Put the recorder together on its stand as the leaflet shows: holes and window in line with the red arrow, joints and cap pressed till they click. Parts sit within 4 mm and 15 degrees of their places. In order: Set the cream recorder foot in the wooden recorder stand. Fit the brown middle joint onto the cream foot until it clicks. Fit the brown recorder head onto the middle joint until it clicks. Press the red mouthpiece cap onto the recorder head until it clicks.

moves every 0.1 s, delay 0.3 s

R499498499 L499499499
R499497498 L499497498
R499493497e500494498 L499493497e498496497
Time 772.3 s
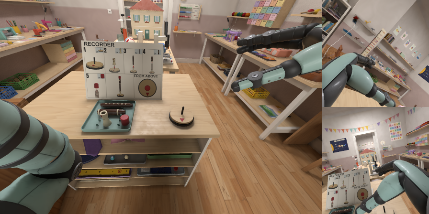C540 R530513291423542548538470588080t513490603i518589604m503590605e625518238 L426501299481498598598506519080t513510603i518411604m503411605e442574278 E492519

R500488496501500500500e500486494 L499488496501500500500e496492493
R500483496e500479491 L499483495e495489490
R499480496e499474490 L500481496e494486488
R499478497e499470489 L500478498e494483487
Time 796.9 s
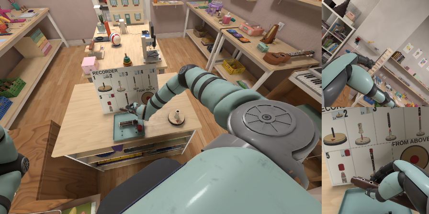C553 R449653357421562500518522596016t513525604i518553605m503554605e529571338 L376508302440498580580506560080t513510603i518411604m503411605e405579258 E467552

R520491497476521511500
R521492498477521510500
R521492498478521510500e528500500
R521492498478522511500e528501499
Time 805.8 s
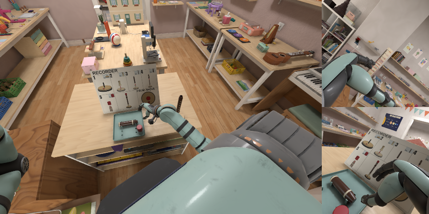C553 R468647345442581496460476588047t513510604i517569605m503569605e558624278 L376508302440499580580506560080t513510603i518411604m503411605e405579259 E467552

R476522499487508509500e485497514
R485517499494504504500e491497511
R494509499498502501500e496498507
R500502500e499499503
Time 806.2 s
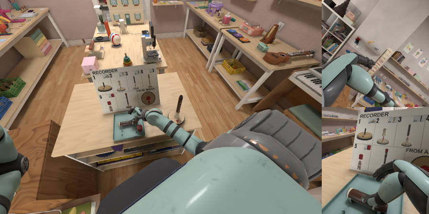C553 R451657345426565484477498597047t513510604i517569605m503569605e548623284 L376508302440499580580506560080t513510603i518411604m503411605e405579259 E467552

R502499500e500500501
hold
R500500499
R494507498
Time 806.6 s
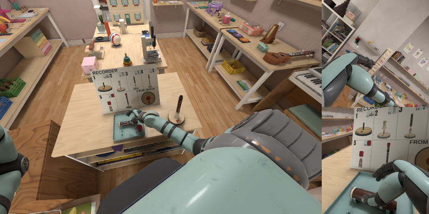C553 R450659345425564484479500598047t513510604i517569605m503569605e547623286 L376508302440499580580506560080t513510603i518411604m503411605e405579259 E467552

R488515497
R486520497
R487522497t500504500i500497500m500497500
R492519498t500506500i500495500m500495500
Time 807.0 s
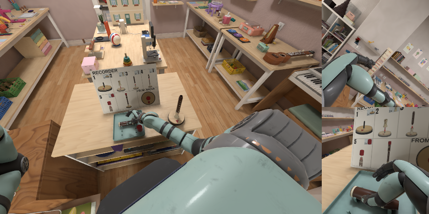C553 R447663344425564484479500598047t513510604i517569605m503569605e544623286 L376508302440499580580506560080t513510603i518411604m503411605e405579259 E467552

R498514499t500506500m500495500
R500507499t500505500i500496500m500495500
Rt500504500i500496500m500495500
Rt500503500i500496500m500495500
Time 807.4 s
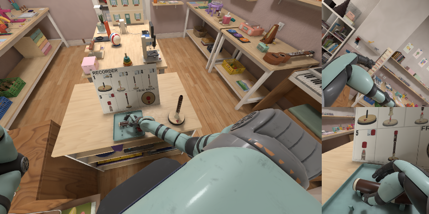C553 R443671344425564484479500598039t513513604i517565605m503566605e539622287 L376508302440499580580506560080t513510603i518411604m503411605e405579259 E467552

Rt500503500i500496500m500495500
Rt500504500i500496500m500495500
Rt500504500i500496501m500494500
Rt500501500m500500499
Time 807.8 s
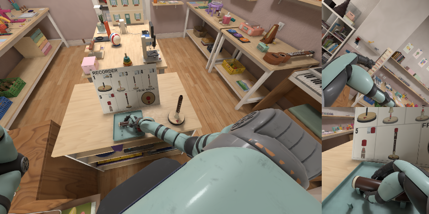C553 R443673344425564484479500598029t513518604i517560605m503559605e538622288 L376508302440499580580506560080t513510603i518411604m503411605e405579259 E467552

Rt500508498i500496499m500497498
Rt501517496i500491497m500494498
Rt502524492i500486495m501491497
R501496499
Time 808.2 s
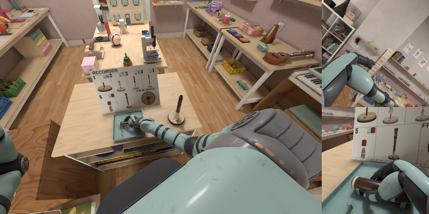C553 R443673344425564484479500598026t513519605i517558606m503558606e538622288 L376508302440499580580506560080t513510603i518411604m503411605e405579259 E467552

R501485499t502524492i499485495m501490497
R502472499t501517496i499489497m500492498
R507459496t501516495i500490497
R515451493t502519494i500488497m500492497e525503496
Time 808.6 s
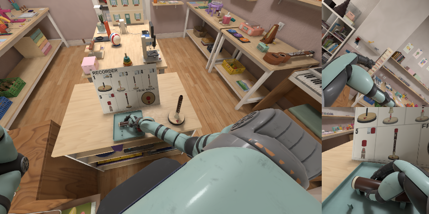C553 R443672343425565484479500598023t513522604i518557605m504557605e538622287 L376508302440499580580506560080t513510603i518411604m503411605e405579259 E467552

R527450490t502522493i500487496m500491497e540500503
R536453486501499501500t502524492i499485495m501490496e545498500
R540457485505497501500
R541460486510494500500
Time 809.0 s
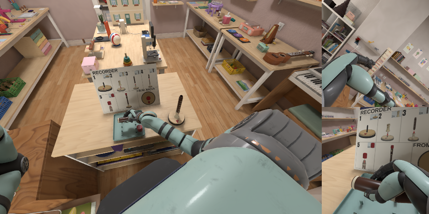C553 R448653342425565485480500598023t513521604i518557605m503556606e545623284 L376508302440498580580506560080t513510603i518411604m503411605e405579259 E467552

R536466489519490500500
R531472491527487499500
R527477493530485499500
R525479494530484500500
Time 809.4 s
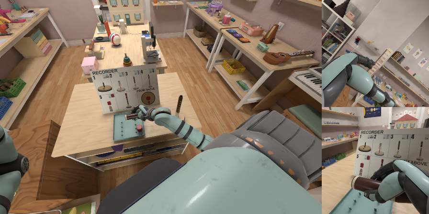C553 R467634336426567490472483595023t513521604i518557605m504556605e570620282 L376508302440498580580506560080t513510603i518411604m503411605e405579259 E467552

R524481495530485500500
R523483495531485500500
R521484496531484500500
R520485497530484500500
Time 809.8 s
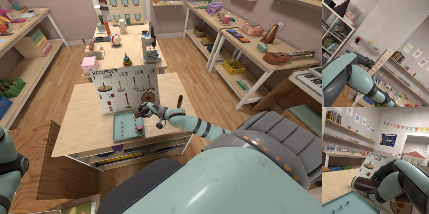C553 R478625334428569505453446570023t513521604i518557605m504556605e588610287 L376508302440499580580506560080t513510603i518411604m503411605e405579259 E467552

R520486498530484500500
R520487499530483501500
R520487499530483501500
R520488500530483501500
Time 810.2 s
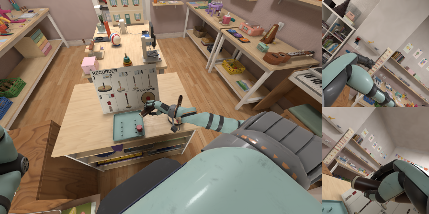C553 R487619333425564519441423527023t513521604i518556605m504556605e600597293 L376508302440498580580506560080t513510603i518411604m503411605e405579259 E467552

R519488500529482501500t503525492m500491497
R518488501529482500500
R517489503529482500500
R517490503528481501500
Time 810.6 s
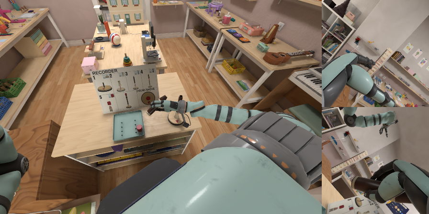C553 R495613334418552525442422476023t513521604i518556605m504556605e606586298 L376508302440499580580506560080t513510603i518411604m503411605e404579259 E467552

R518490504528480501500
R518489505528479500500
R517489506527478500500
R516490506526478500500
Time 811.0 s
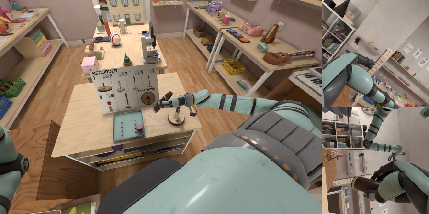C553 R502609335412542522454438436022t514521605i518557605m503556605e607580303 L376508302440499580580506560080t513510603i518411604m503411605e405579258 E467552

R516490507525478499500
R516490508525476498500
R516490509524475497500
R516490510522475496500
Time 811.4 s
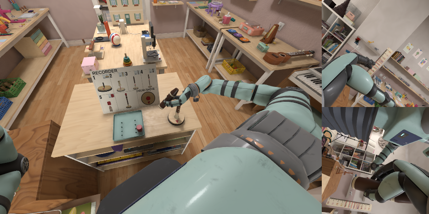C553 R510605337407535506484475405022t514521605i518557605m503556605e604570312 L376508302440499580580506560080t513510603i518411604m503411605e404579258 E467552

R515491512520474495500
R515491513519472494500
R514491514518472491500
R514492515516472489500
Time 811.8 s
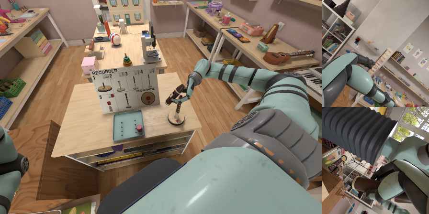C553 R517602341410541483521508403022t514521605i518557605m503556605e599562321 L376508302440499580580506560080t513510603i518411604m503411605e404579258 E467552

R514493518513472486500
R513495520510473483500
R511499521505477481500
R508503521501483480500
